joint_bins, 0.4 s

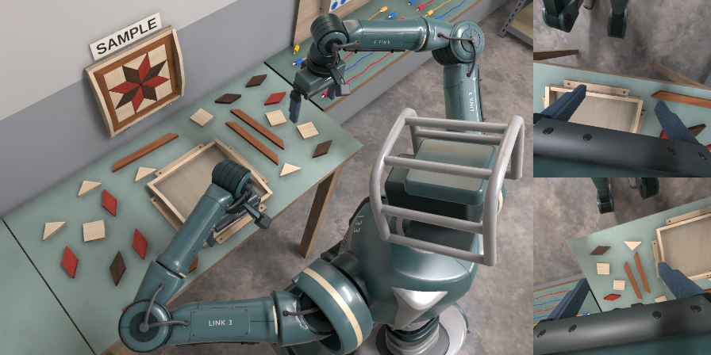R joints 134 24 -103 90 -50 97 -117, 409 -81 249, 0 0 -100, 0 100 0, 110. L joints 98 60 -75 129 -73 104 -109, 329 219 107, 0 0 -100, 2 100 0, 110. Torso joints 253. Base. Camera -42 502 1051, 38 -39 -84, -64 -77 6

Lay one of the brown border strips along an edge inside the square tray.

128 128 128 128 128 128 128 255 128 128 128 128 128 128 128 255 128 180 172 134
